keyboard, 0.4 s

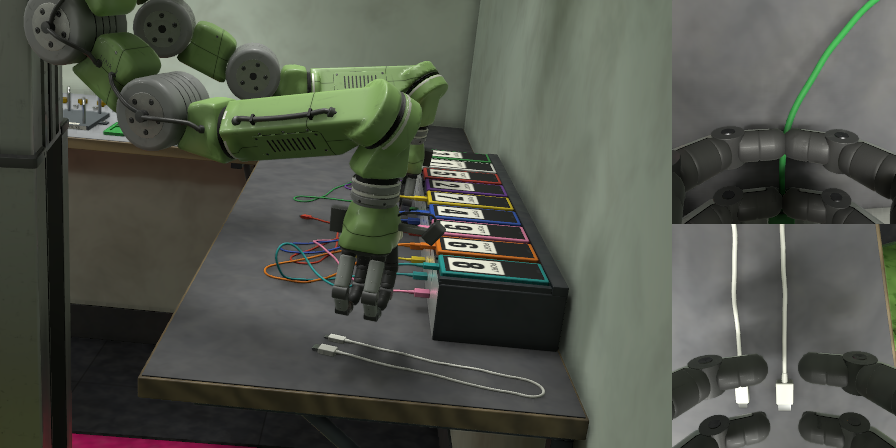R 72 454 1027, 0 100 1, -29 1 -96, 15, tips 18 -16 130, 18 16 131, -18 16 130, -18 -16 131. L 151 498 1629, -11 99 13, 5 -13 99, 0, tips 19 6 131, 18 -6 131, -18 -8 131, -18 7 131. Base. Camera 523, 3 31 95, 100 -8 0

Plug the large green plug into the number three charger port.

R> a6 f21 w2 L> a1 r1 thumb 0 26 15 index 0 -33 24 middle 0 -32 24 ring 0 32 24
